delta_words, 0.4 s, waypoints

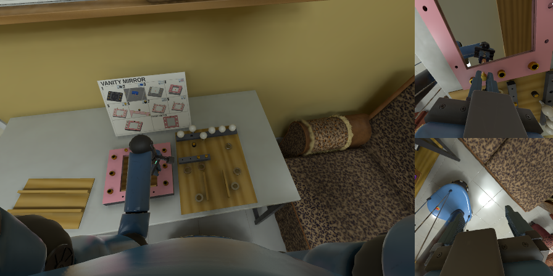R 510 767 -92, 0 100 0, 90 0 -44, 94. L -226 791 336, 1 100 0, 32 0 95, 14. Base. Camera 884, 0 84 54, 100 0 0

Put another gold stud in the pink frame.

R right 0 L left 112 up 1 near 76 ccw 1 tipleft 1 close 14 B500500500
